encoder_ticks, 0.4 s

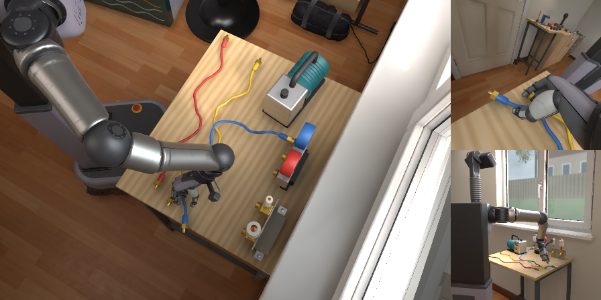R joints 86 61 49 77 94 89 37, 329 -446 44, -6 -45 -89, -98 21 -4, 14, tips 12 21 105, 13 59 106, 5 36 62, -8 34 55. Torso joints 816. Base. Camera 441 -689 1101, 1 35 -94, 100 -9 -2
3024,2746,2606,2927,3122,3055,2467,14,12,21,105,13,59,106,5,36,62,-8,34,55,816,0,0,2048

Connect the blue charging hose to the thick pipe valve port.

2961,2719,2602,2856,3132,2991,2428,2,13,26,104,13,55,105,5,36,63,-8,34,56,816,0,0,2048
